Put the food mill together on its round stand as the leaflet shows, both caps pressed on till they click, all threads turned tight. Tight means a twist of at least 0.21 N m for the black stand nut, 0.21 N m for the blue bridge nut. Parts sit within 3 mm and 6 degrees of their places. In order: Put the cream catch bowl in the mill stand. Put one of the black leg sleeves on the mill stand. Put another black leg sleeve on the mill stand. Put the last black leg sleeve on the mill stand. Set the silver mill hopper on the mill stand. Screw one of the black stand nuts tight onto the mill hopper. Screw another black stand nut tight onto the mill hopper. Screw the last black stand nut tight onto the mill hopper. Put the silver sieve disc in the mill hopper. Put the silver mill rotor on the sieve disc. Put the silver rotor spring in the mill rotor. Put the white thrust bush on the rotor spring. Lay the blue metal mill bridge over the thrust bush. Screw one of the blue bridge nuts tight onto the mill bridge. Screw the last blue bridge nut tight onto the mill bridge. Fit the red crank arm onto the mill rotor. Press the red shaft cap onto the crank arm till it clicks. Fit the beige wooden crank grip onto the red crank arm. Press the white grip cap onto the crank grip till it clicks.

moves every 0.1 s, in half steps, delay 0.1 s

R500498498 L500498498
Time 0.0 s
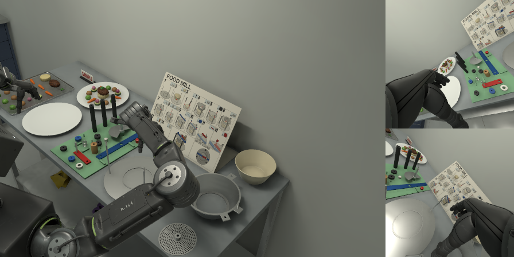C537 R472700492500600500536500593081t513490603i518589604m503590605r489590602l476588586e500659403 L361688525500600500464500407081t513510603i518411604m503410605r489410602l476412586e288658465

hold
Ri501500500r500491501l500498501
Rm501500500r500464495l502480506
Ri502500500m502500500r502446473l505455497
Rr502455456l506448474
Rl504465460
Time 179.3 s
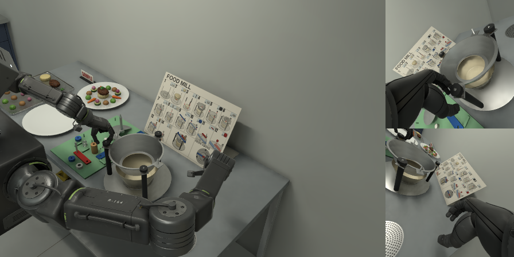C537 R525711455500600500502500600040t513514605i520566605m505566605r492534555l482533550e498651365 L428721514500600501409500459031t512481604i520435606m505440606r492466555l482467550e338667534

L534498480i500506499
L520498516i500502500
L497498549
L476500555
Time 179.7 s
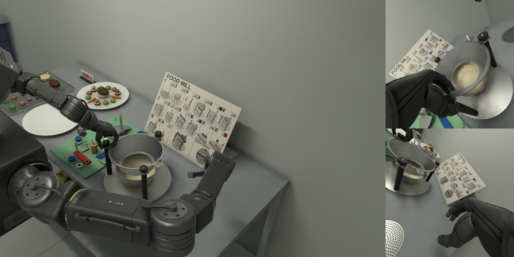C537 R526711454500600500502500600040t513514605i520566605m505566605r492534555l482533550e498651365 L433720512500600501409500459028t513481605i520441605m505441605r492466555l482467550e343666535

L461500545
L461500529t496495499i500499500
L473500511
Lt499499500
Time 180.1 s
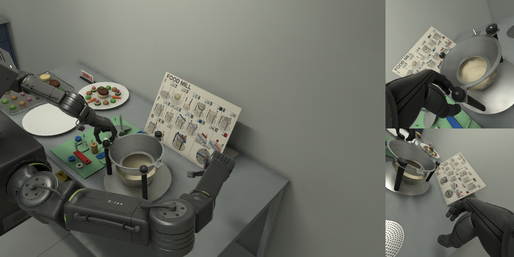C537 R526711455500600500502500600040t513514605i520566605m505566605r492534555l482533550e498651365 L428721519500600500409500459028t513481605i520441605m505441605r492466555l482467550e335665534

hold
Lt500501500
hold
L498500496
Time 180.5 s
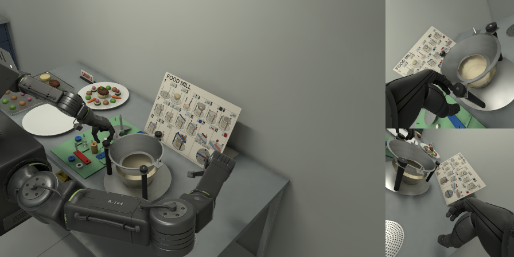C537 R526711454500600500502500600040t513514605i520566605m505566605r492534555l482533550e498651365 L427721518500600500409500459028t512481605i520440605m505441605r492466555l482467550e335665534

L498500478
L501500456
L516498442
L530498442i500504500
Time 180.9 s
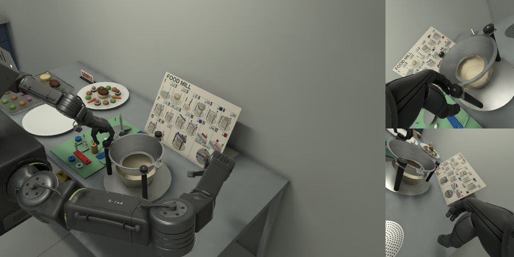C537 R526711455500600500502500600040t513514605i520566605m505566605r492534555l482533550e498651365 L428721514500600501409500459032t512481604i519434606m505440606r492466555l482467550e337666534

L534498466
L530498495i500506499
L510498531i500501499e500492500
L488500554e472488499
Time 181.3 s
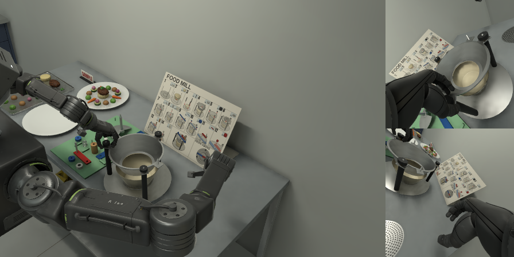C537 R526711454500600500502500600040t513514605i520566605m505566605r492534555l482533550e498651365 L433721512499600501409500459028t512481604i520442605m505440605r492466555l482467550e343667535

L468500552i500498500e455488497
L460500535t496498500e451490497
L472500501t495495500e474496499
L491500471t498498500
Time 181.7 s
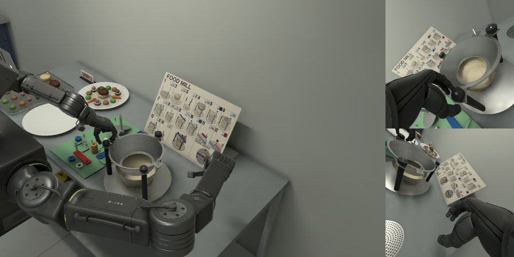C537 R525711455500600500502500600040t513514605i520566605m505566605r492534555l482533550e498651365 L428721518500600500409500459029t512482605i520440605m505441605r492466555l482467550e336665534

L508496467t500499500
L515498476t501500500
Li500503500
Li500503500
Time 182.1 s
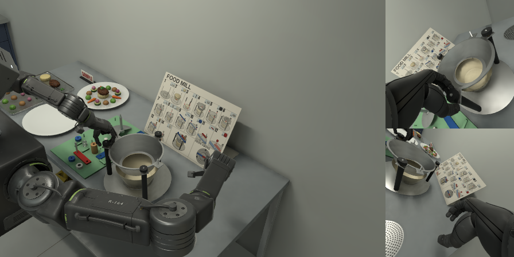C537 R526711454500600500502500600040t513514605i520566605m505566605r492534555l482533550e498651365 L430721514500600501409500459028t513481605i520440605m505441605r492466555l482467550e339666535

Li500501500
hold
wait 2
Lt500494500i500504500m500505500
hold
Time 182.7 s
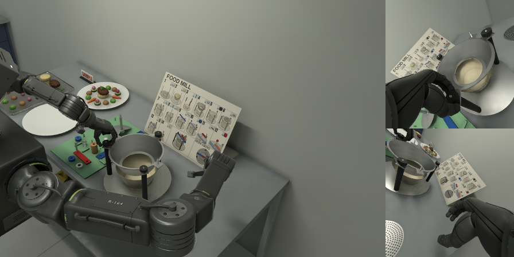C537 R526711455500600500502500600040t513514605i520566605m505566605r492534555l482533550e498651365 L430721514500600500409500459028t513481605i520441605m505441605r492466555l482467550e340666535

Li500505500m500501500
Lt500495498i500502499m500503498
Lt501486495i499506498m500507496r500500498l500500499
Lt502479493i498509497m499511496l501500498
L498498500500508500500t501484495i499508498m499509497r500500497
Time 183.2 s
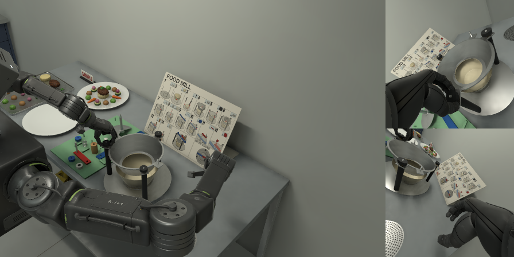C537 R526711455500600500502500600040t513514605i520566605m505566605r492534555l482533550e498651365 L430721514500600500409500459022t513477604i520443605m505443605r492466554l482467549e340666535

L498498500500524500500t501484495l501500498
L498498500500538500500i499508498r500500498l500500498
L498498500500546500500t501483495r500500498l500500498
L498498498500548500500r499500498l500500498
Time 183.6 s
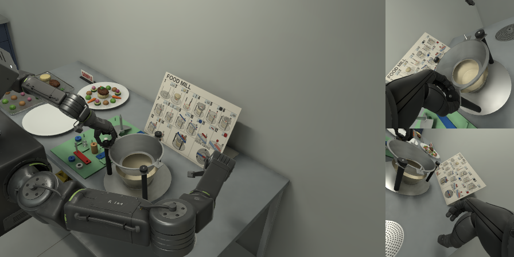C537 R526711455500600500502500600040t513514605i520566605m505566605r492534555l482533550e498651365 L430721514499600501403499475021t515476604i520443605m504443605r492466551l483467546e338665535

L498498498500550498500t499485495r499500498
L498498500500548498500t497485495r500500498l500499498
L498498500500546498500r500499498
L498498500500542498500t496483494i499508498m501508497
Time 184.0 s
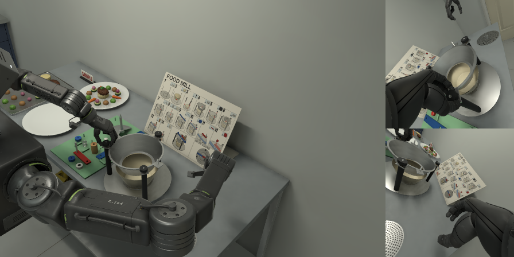C537 R526711455500600500502500600040t513514605i520566605m505566605r492534555l482533550e498651365 L430721514500600501400500498020t517476604i520443605m504444605r492466549l482467544e336664534

L498498500500542500500t495481494i499509498m501509497r500499499l500499499e506486501
L498498500500542500500t494479492i499510497m501510496r500499499
L498498500500542500500
L498498498500542500500t493479492l500499499
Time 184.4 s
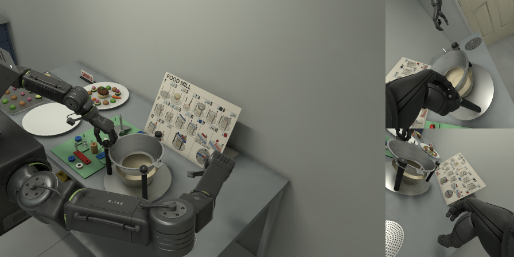C537 R526711455500600500502500600040t513514605i520566605m505566605r492534555l482533550e498651365 L430721514500600500403500524019t517475604i520444605m505444605r492465548l482465543e336662535

L498498498500542500500i499510497r500499499
L498498498500542500500
L498498498500542500500
L498498498500542500500t491479492
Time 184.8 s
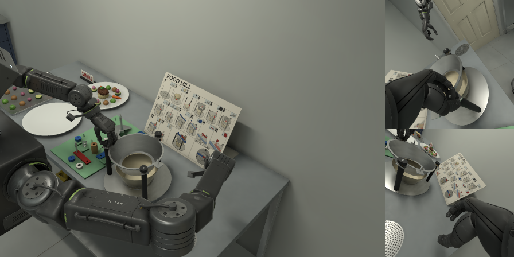C537 R526711455500600500502500600040t513514605i520566605m505566605r492534555l482533550e498651365 L430721514500600500411500545019t517475604i520444605m505444605r492464547l482465542e338662535

L498498498500542500500
L498498498500536500500
L500498498500530498500t490479491
L500498498500522500500
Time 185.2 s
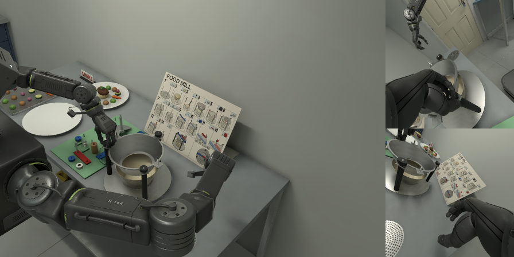C537 R526711455500600500502500600040t513514605i520566605m505566605r492534555l482533550e498651365 L430721514500600500421500562019t517475604i520444605m505444605r492464547l482465542e340664535

L498498498500518500500
L500498498500516500500t488479491
L500498498500514500500
L500498498500514500500
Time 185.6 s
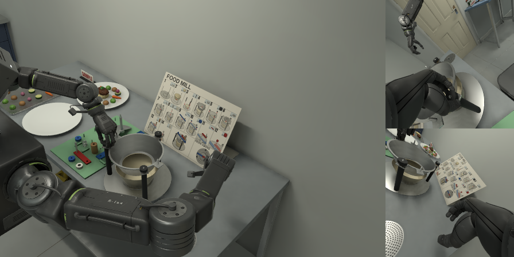C537 R525711455500600500502500600040t513514605i520566605m505566605r492534555l482533550e498651365 L430721514500600500427500568019t517476604i520444605m505444605r492464547l482465542e342665535

L498498500500514500500e510498501
L500498500500516500500
L500498500500516500500
L500498500500516500500
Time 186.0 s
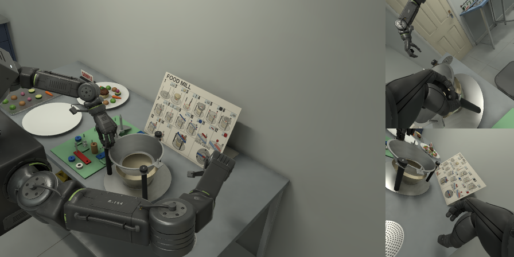C537 R526711455500600500502500600040t513514605i520566605m505566605r492534555l482533550e498651365 L430721514500600500432500573019t517476604i520444605m505444605r492464547l482465542e343665535

L500498498500516500500
L500498498502520500500
L500498498502528500500
L500498500500534500500
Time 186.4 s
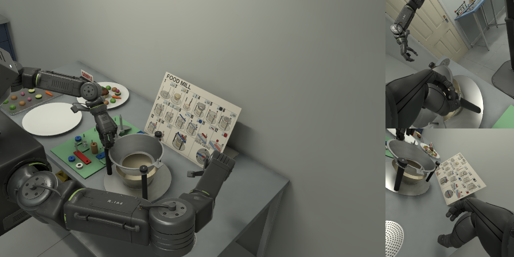C537 R525711455500600500502500600040t513514605i520566605m505566605r492534555l482533550e498651365 L430721514500600500439500580019t517476604i520444605m504444605r492464547l482465542e345665535

L500498498500540500500
L500498498500538500500
L500498498500530500500
L498498498500496500500
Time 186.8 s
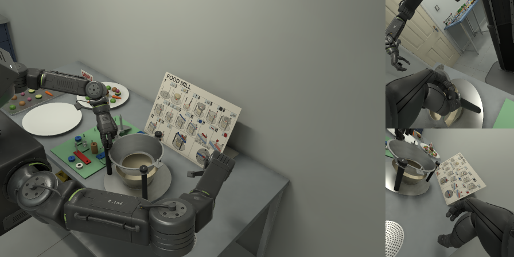C537 R525711455500600500502500600040t513514605i520566605m505566605r492534555l482533550e498651365 L430721514500600500456500590019t518476604i520445605m504444605r492464547l482465542e349667535

Li500508498
hold
hold
hold
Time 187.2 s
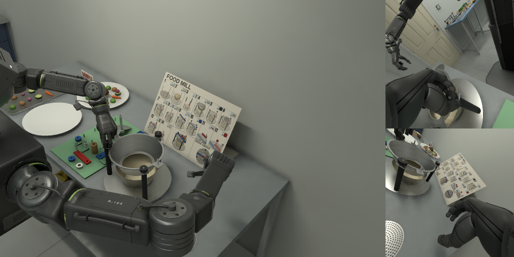C537 R525711455500600500502500600040t513514605i520566605m505566605r492534555l482533550e498651365 L430721514500600500450500587018t517475604i521446605m504444605r492464547l482465542e347667535

Lt492483494i499504499m501509497
Lt496494498i499502499m501503499
Lt500501500i500499500m500499500
Li500499500
Lt499502500i500498500m500498500
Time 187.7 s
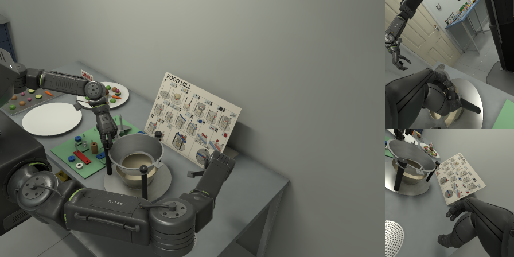C537 R526711455500600500502500600040t513514605i520566605m505566605r492534555l482533550e498651365 L430721514500600500450500587021t519477604i521445605m504443605r492464547l482465542e347667535

Lt498502500i500498500m500498500
L498500500t497506500i500495500m500495500r500500501l500500501
Lt495508500i499493500m500494500r500501504l500501503
Lt494508500m501496500r500501503
Lt496504500r500502505l500501503
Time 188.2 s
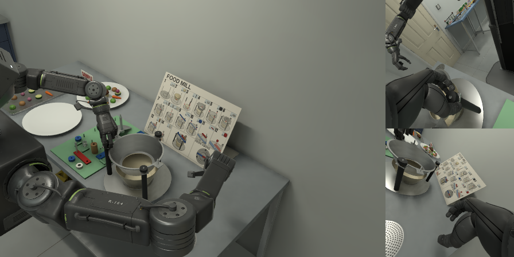C537 R526711455500600500502500600040t513514605i520566605m505566605r492534555l482533550e498651365 L430721514500600500450500587031t516482604i521440605m504438605r492464548l482465543e348667535

L498498498r500500503
L498488498t500499500r500500503l501502503
L498476498r500500502l501502503
L498468498
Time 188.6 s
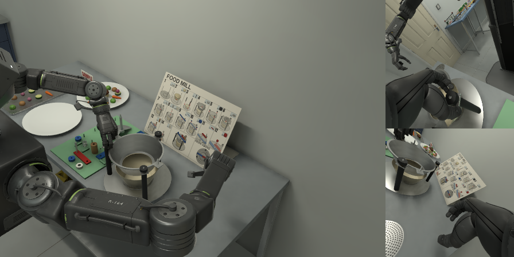C537 R526711455500600500502500600040t513514605i520566605m505566605r492534555l482533550e498651365 L430720514500600500450500587037t513486604i520436605m505436605r492465553l482467547e348666535

L496468500r500500502
L496476500r500500501l500500501
hold
L498494498r500501501
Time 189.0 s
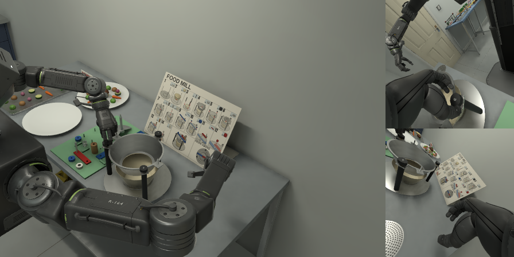C537 R526711455500600500502500600040t513514605i520566605m505566605r492534555l482533550e498651365 L430716514500600500450500587037t513485604i520436605m505436605r492466555l482468549e347665535

Ll500499501
hold
hold
R489506495500496500500t500501500i500498500m500498500 L496490502500498500500t500502500i500498500m500498500
R481514488500490500500 L493478507500492500500
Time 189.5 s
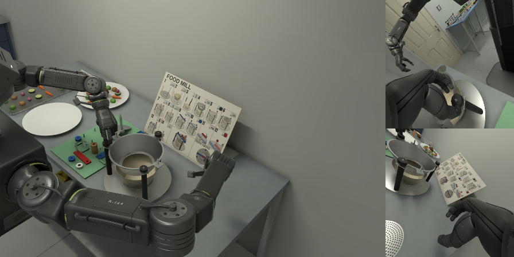C537 R525711454500600500501500600039t513514605i520566605m505565605r492534555l482533550e498651365 L430715514500600500450500587037t513485604i520436605m505436605r492467556l482467550e347665535

R465532478500480500500 L483464524500482500500e472478501
R452546469500472500500 L469456544500470500500e450474500
R437562463500460500500 L454454570500454500500i500500501e427472496
R431576458500450500500 L442458589500442500500
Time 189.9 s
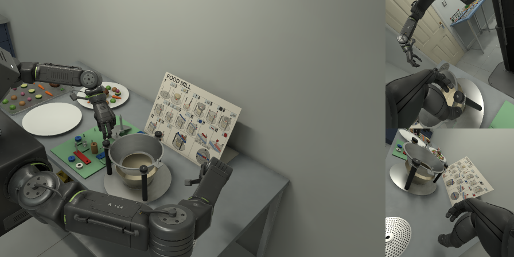C537 R519718450500600500488500599037t513514605i520564605m505564605r492534555l482533550e497654362 L426709520500600500439500579040t513487604i520434605m505434605r492467556l482467550e340661535

R429584458500442500500 L435466602500434500500
R431590458500440500500 L432474608500430500500
R437594461500440500500 L432482608500428500500
R444594464500442500500 L432488608500428500500
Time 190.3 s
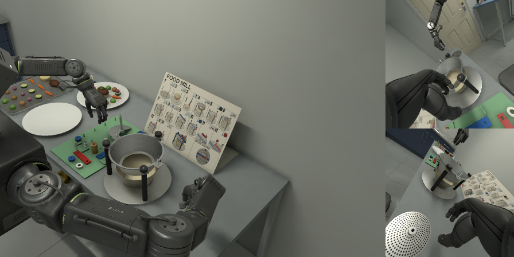C537 R508732444500600500457500590037t513514605i520564605m505564605r492534555l482533550e497658361 L416704537500600500414500551040t513487604i520435606m505434605r492467556l482467550e326659533

R454592471500448500500 L432494608502428500500
R465586478500456500500 L432500608502428500500e441494476
R476576487500466500500 L435508602502434500500e452494481
R485562492500476500500 L438516596500440500500
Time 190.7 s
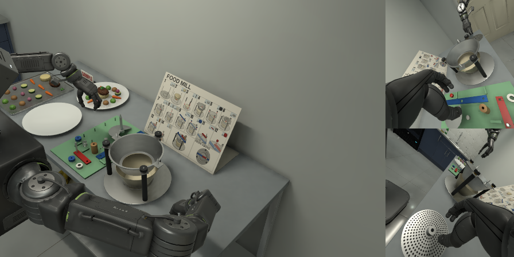C537 R502746440500600500435500576037t513514605i520564605m505564605r492534555l482533550e498663366 L406704554500600500401500513040t513487604i520435606m505434605r492467556l482467550e316658529

R493544495 L448524578500452500500
R496530496 L459530563502462500500
R500516498 L472530541502472500500
R498508498 L482526522502482500500
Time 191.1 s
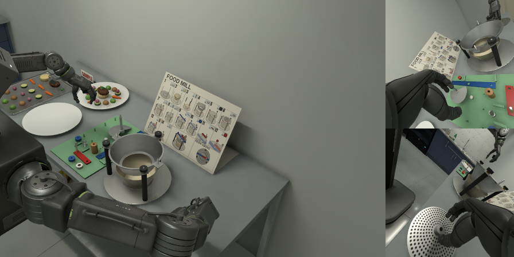C537 R501753440500600500431500572037t513514605i520564605m505564605r492534555l482533550e499666369 L399709566500600500401500489040t513487604i520435606m505434605r492467556l482467550e312659527

L491516509
R500502498
R500500498
hold
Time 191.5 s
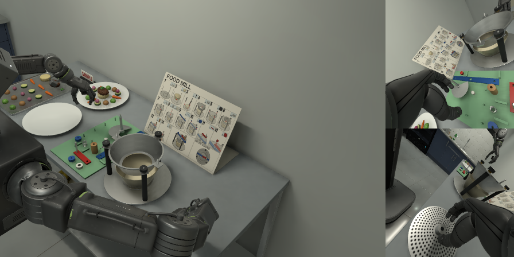C537 R502753440500600500431500572037t513514605i520564605m505564605r492534555l482533550e499666369 L398711567500600500401500485040t513487604i520435606m505434605r492467556l482467550e311660527

hold
hold
hold
L500498496
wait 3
R498506500
R498514500
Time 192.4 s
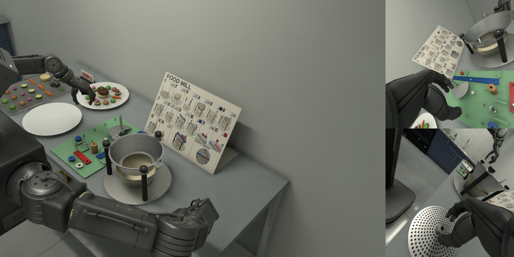C537 R502753440500600500431500572037t513514605i520564605m505564605r492534555l482533550e499666369 L398711567500600500401500485040t513487604i520435606m505434605r492467556l482467550e311660527

R498526500
R500532498
R500530498502500498500
R500524498
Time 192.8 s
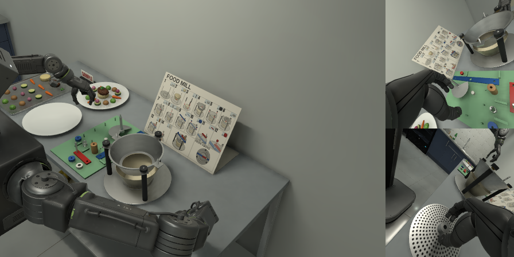C537 R502758440500600500431500572037t513514605i520564605m505564605r492534555l482533550e499668371 L398711567500600500401500485040t513487604i520435606m505434605r492467556l482467550e311660527

hold
R498506498500500500500
hold
hold
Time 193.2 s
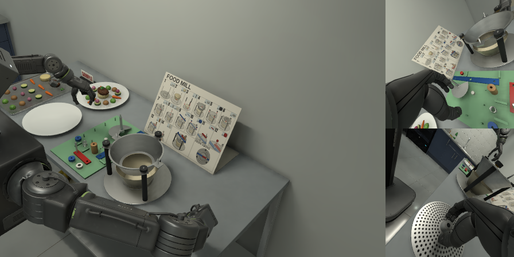C537 R502760440500600500431500572037t513514605i520564605m505564605r492534555l482533550e499669372 L398711567500600500401500485040t513487604i520435606m505434605r492467556l482467550e311660527

hold
Rt500506500i500495500m500495500
hold
Ri500495500m500495500
Rt500505500i500495500m500494500
Rt500505500i500495500m500495500
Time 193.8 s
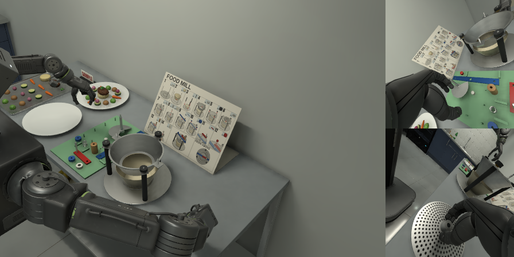C537 R502760440500600500431500572026t513520605i520559605m505559605r492534555l482533550e499669372 L398711567500600500401500485040t513487604i520435606m505434605r492467556l482467550e311660527

Rt500506500i500494500m500494500
Rt500505500i500494500m500494500
Rt500501500i500494500m500494500
Rt500504499i500498500m500498499
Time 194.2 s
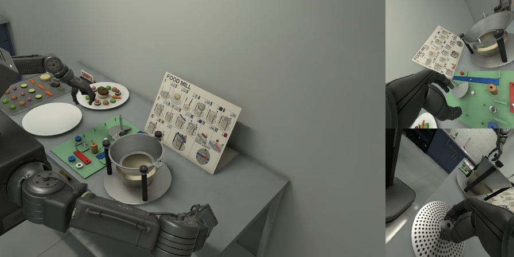C537 R502760440500600500431500572017t513524605i520553606m505553606r492534555l482533550e499669372 L398711567500600500401500485040t513487604i520435606m505434605r492467556l482467550e311660527

Rt500510497i499498499m500497498r500500499l500500499
Rt501515495i499497498m500496497r500500497l500500498
Rt501516495i499495498m500495497l501500498
R498492498t501514496i499494498m500494497l501500498
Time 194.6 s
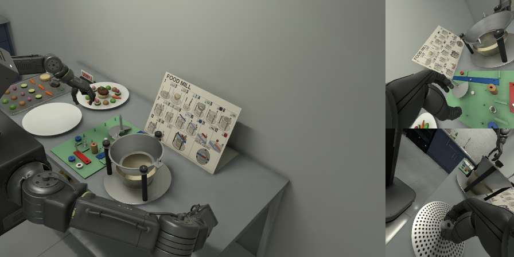C537 R502760440500600500431500572015t513526604i520553605m505553605r492534553l482533548e499669372 L398711567500600500401500485040t513487604i520435606m505434605r492467556l482467550e311660527

R498482498t501512496r500500498l501501498
R498460500m499493497r500500498
R496434502t501510497m499494498r500500498l500500498
R491402509t500508498i499495499r500500498l500500498
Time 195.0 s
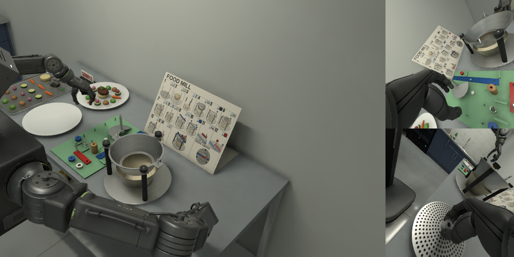C537 R502755440500600500431500572015t513526604i520553605m505553605r492534551l483534546e499667370 L398711567500600500401500485040t513487604i520435606m505434605r492467556l482467550e311660527

R484374520t500510498r500500498e497448472
R474354535t501511497i499494498r500500498l500500498e500448482
R464348552t501513496m500494497l500501498e500448500
R454352570r499501499e504448518
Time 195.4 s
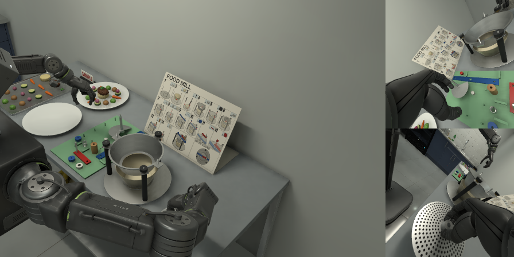C537 R499734445501600500431500572015t513525605i520552605m505553605r492533549l482534544e498659365 L398711567500600500401500485040t513487604i520435606m505434605r492467556l482467550e311660527

R445360585
R435374600r499501499l500501499
R426388611 L500498498
R419406622 Le504492504
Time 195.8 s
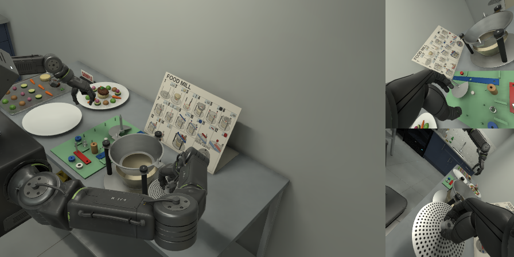C537 R489713460501600500431501572015t513526604i520552605m505553605r491534548l482535543e500650374 L398711567500600500401500485040t513487604i520435606m505434605r492467556l482467550e311660527

R414424630
R411446637r500501499
R407472641
R409500641
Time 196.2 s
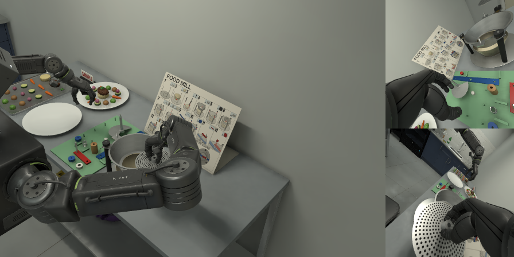C537 R476704482501600499431501572015t513526604i520552605m505553605r491535547l482535542e500643395 L398711567500600500401500485040t513487604i520435606m505434605r492467556l482467550e311659527

R413530635
R423560617
R436588596
R454604570 L500498496
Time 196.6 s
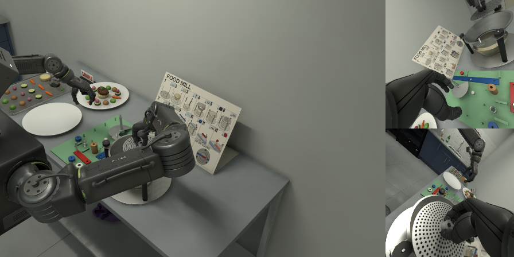C537 R463711502500600499431501572015t513526604i520552605m505553605r491535547l482535542e495645418 L398711567500600500401500485040t513487604i520435606m505434605r492467556l482467550e311659527

R471608544
R484596522
R493578509
R498556500
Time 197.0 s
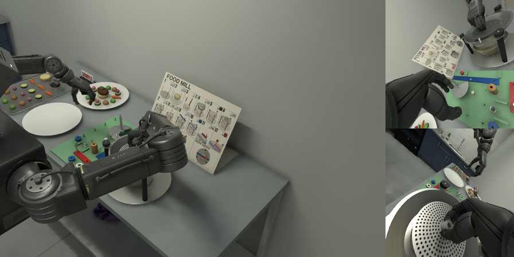C537 R459726509500600500431500572015t513526604i520552605m505553605r491535547l482535542e492654426 L398711567500600500401500485040t513487604i520435606m505434605r492467556l482467550e311659527

R500538498
R500522496
R500512496
R500506496
